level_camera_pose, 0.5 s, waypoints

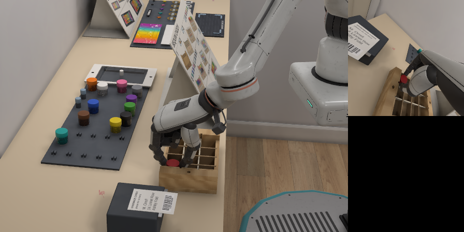R 16 800 1210, -1 99 16, -97 -5 24, 16, tips 22 39 177, 21 91 178, 10 62 96, -14 59 86, -31 57 78. Base. Camera 859, 1 49 87, 100 -2 0
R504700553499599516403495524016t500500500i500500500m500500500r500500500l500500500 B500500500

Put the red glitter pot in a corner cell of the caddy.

R504700553499599515403496524021t500496500i500504500m500500499r500500499l500500499
